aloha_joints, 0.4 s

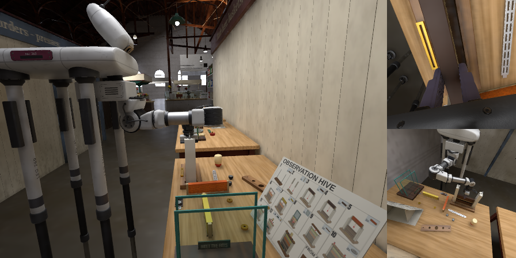R joints 15 92 -98 127 -94 82 22, 500 282 168, 2 0 -100, 100 -1 2, 23. Torso joints 674. Base. Camera 466 -934 560, 5 98 -19, 100 -6 -3
[0.270, 1.608, -1.715, 2.220, -1.645, 1.438, 0.389, 0.21, 0.674, 0.000, 0.000, 0.000]

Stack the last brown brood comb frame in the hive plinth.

[0.270, 1.593, -1.748, 2.217, -1.676, 1.424, 0.390, 0.00, 0.674, 0.000, 0.000, 0.000]
